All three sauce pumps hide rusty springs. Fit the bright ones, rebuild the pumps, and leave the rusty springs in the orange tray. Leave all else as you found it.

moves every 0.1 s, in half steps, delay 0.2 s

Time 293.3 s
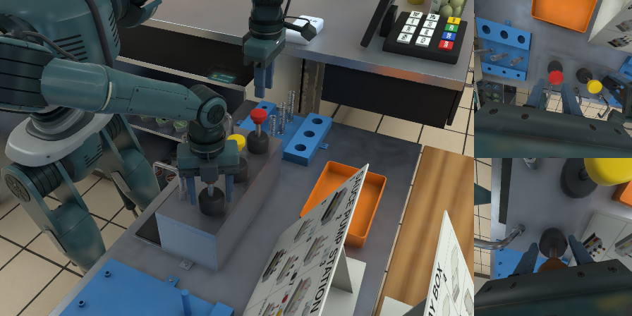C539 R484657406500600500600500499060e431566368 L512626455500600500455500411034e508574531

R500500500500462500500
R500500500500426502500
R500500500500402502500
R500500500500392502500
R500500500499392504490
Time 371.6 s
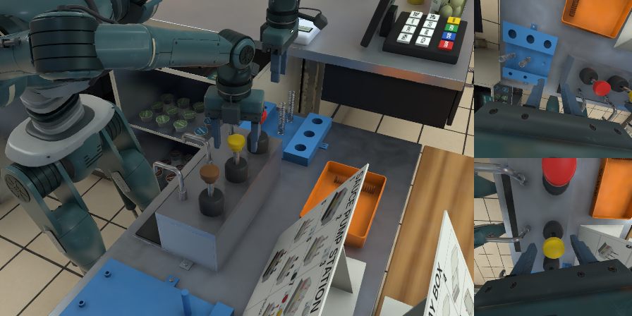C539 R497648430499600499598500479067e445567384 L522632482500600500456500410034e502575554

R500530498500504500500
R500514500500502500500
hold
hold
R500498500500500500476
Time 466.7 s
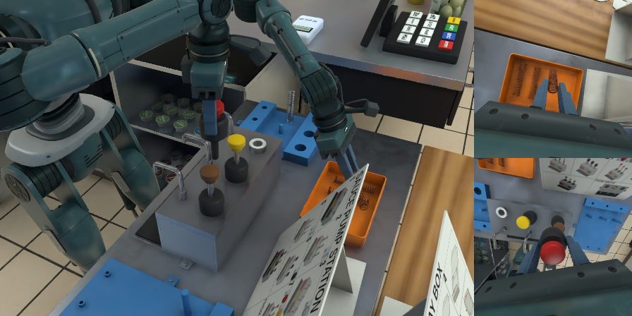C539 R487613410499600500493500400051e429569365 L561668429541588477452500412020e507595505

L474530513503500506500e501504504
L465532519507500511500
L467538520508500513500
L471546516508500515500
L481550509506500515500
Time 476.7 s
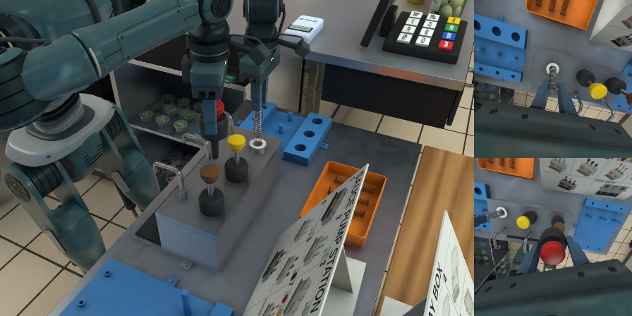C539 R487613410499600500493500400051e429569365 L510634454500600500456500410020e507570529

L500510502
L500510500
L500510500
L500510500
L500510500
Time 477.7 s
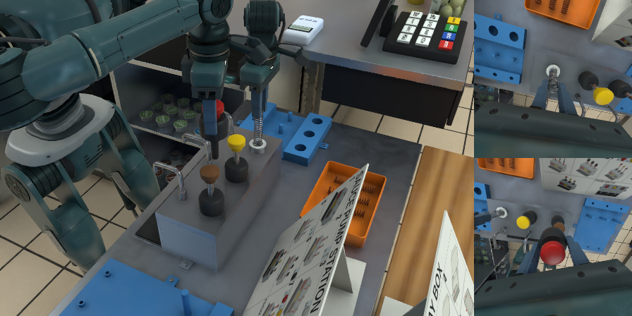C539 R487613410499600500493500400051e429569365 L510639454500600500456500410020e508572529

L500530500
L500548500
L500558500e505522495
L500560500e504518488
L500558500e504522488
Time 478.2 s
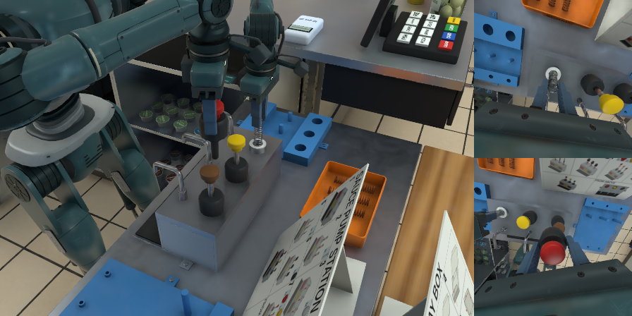C539 R487613410499600500493500400051e429568365 L510648454500600500456500410020e509576528

L500544500
L500528500500500500514
L500512500
L500504500
hold
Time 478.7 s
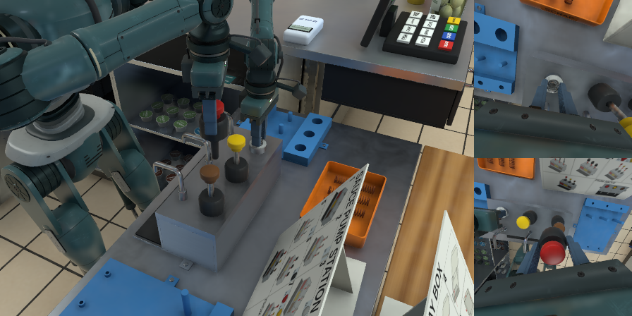C539 R487613410499600500493500400051e429569365 L510659454500600500455500410031e509581526

hold
hold
L500484500
R500500502 L502466502
R506498513500498500500 L506452515
R514498530500492500500 L514446530
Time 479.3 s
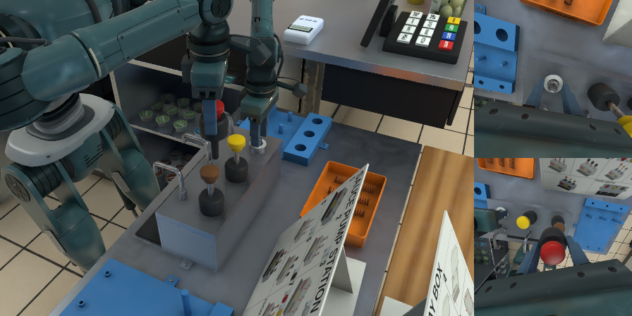C539 R487613410499600500493500400051e429569365 L510656454500600500455500410034e509580526

R528500556498486500500 L527446554
R540500578498482500500 L534452573e484476574
R545498593500478500500 L541462584500500500500
R547498597502476500500 L542468589
R547508595500474498500 L542472589
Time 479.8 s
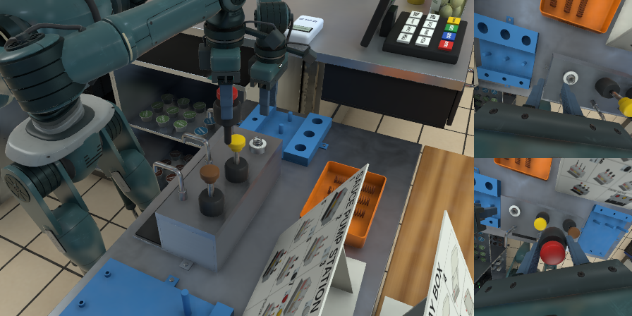C539 R494613424499600499505499400051e438568374 L517643468500600500456500410034e507574539

R545518593500472498500 L542474589
R541538584500470498500 L542476589e471500563
R534558571500470498500 L540476586
R524570546500472500500 L538478578
R513570524500478500500 L531484565
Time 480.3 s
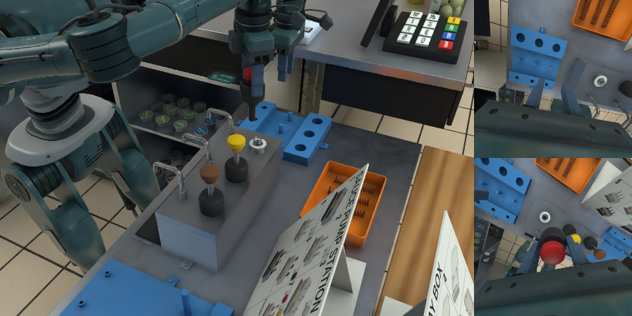C539 R507621451499600500534500406051e453573400 L530634495500600499456499410034e498575563

R507558509500486498500 L522488545
R502544502500490498500 L512492528
R500542498 L506496515
R500550498
R500552500
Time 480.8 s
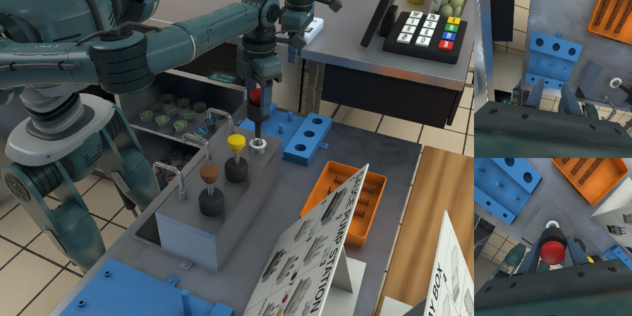C539 R509637454500600499546500411051e456581403 L535631506500600500456500410034e494577569

R500552500 L500500498
R498552500
R498550500
R500542500
R500532500
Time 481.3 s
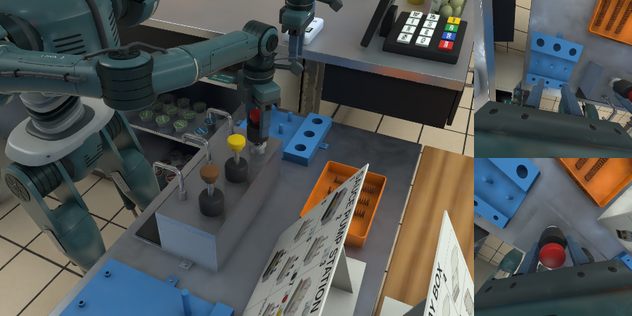C539 R509650454500600499546500411051e456587403 L535631506500600500456500410034e494577569

R500518500
hold
hold
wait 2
R498508498500546500500
R498508498500592500500
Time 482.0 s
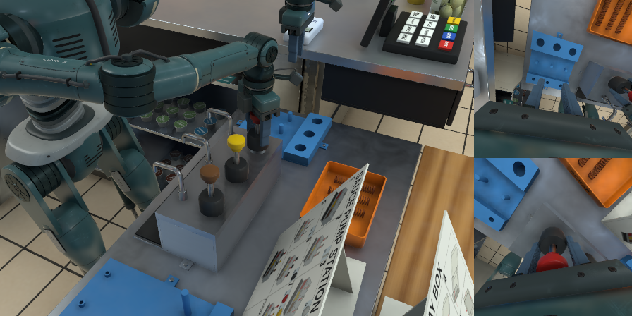C539 R509655454500600500546500411051e456590403 L535631506500600500456500410034e494577569

R500508498500608500500
R500508498500610500500e502494502
R500508498498612498500
R500508498498612498500
R499508496500610500500
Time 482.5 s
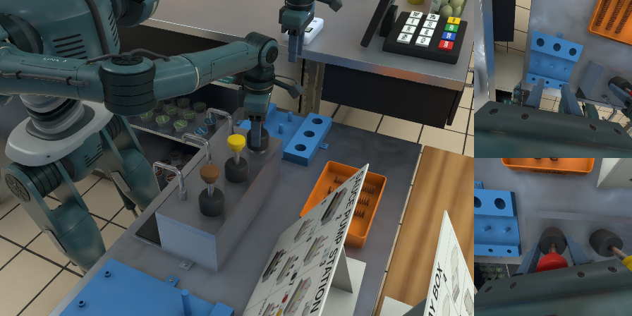C539 R509655455499600500462500407051e456589404 L535631506500600500456500410034e494577569

R499508496500610500500
R499508496500610498500
R499508496498610498500
R499508496498610498500
R499508496498612498500
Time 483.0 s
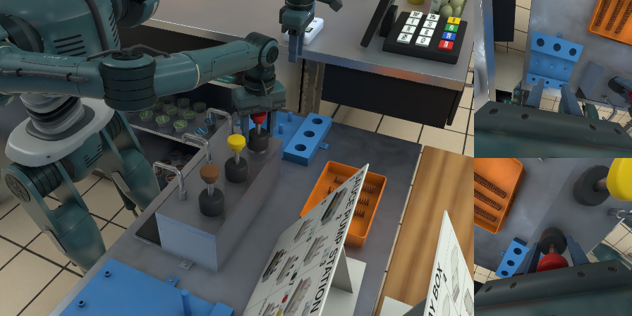C539 R509655455499600500403499476051e456589404 L535631506500600500456500410034e494577569

R499508496498610498500
R497508495498610498500
R497508495498612498500
R497508495498610500500
R497508495498610500500
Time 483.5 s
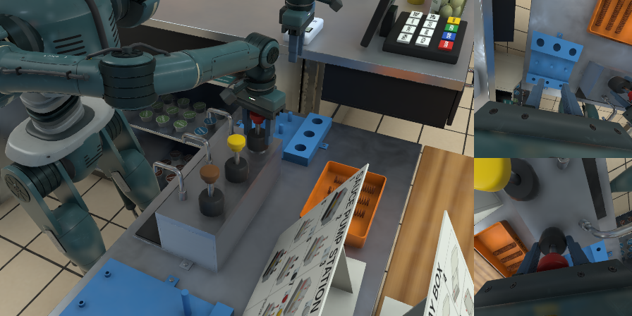C539 R510655455499600500430499572051e456588404 L535631506500600500456500410034e494577569

R496508497498610500500
R496508497498610500500
R496508497498610500500
R496508497498610500500e501486506
R496506497498606500500e501488504 Le498494502
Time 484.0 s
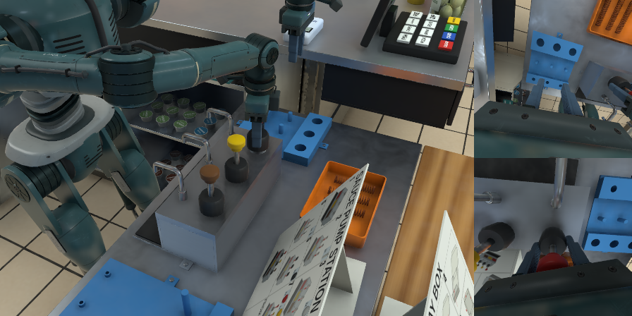C539 R510656455500600501537499593051e456586404 L535631506500600500456500410034e494577569

R496506499498588500500
R496506499500560500510
R498506500500512502509
R500504498500464502500
R500500500500426500500
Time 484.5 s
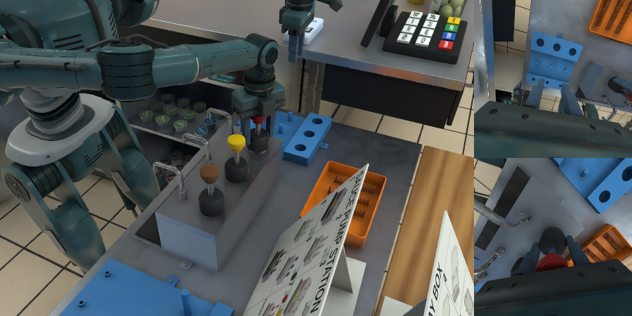C539 R509656454499600500591500542060e456585405 L535631506500600500456500410034e494576569

R500500500500402500500
R500500500500394502500
R500500500500390502500
R500500500500390500500
R500500500500392500500
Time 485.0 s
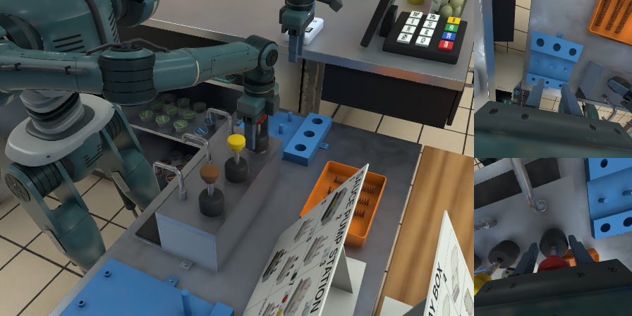C539 R509657454499600500532501595060e456587405 L535631506500600500456500410034e494576569

R500500500500392502500
R500500500500390502500
R500500500502392502500
R500498500502392502500
R500498500500390500500
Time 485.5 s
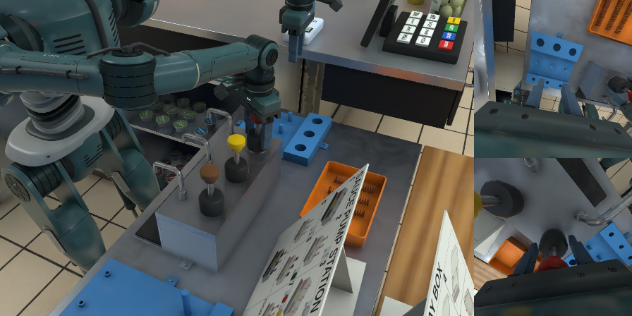C539 R509656454499600499434500575060e456588404 L535631506500600500456500410034e494576569

R500500500500390500500
R500500500500392502500
R500498498500392502500
R500498500500392502500
R500500500500392502500
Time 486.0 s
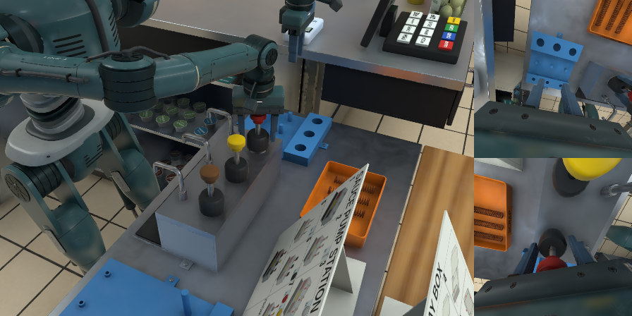C539 R509656454500600500402499480060e456589404 L535631506500600500456500410034e494576569

R500500500500392502500
R500500500502390502500
R500500500502392502500
R500500500500396502500
R500498500500414500500
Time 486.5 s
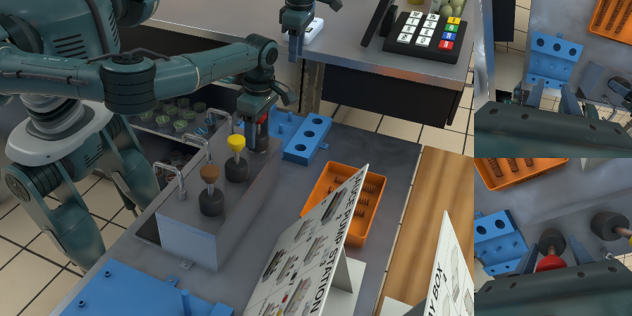C539 R509656454499600500468500405060e456590403 L535631506500600500456500410034e494576569

R500498500500442500482
R500500500500490500500
R500500500500538500500
R500500498500576500500
R500500498498598498500
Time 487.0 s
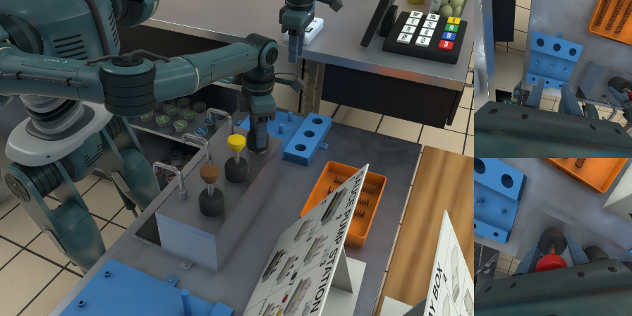C539 R509656455499600500519500402050e456590403 L535631506500600500456500410034e494576569

R500500498498608498500
R501500496498610498490
R501500496498610498500
R501500496498612498500
R499500496498610498500e502490500
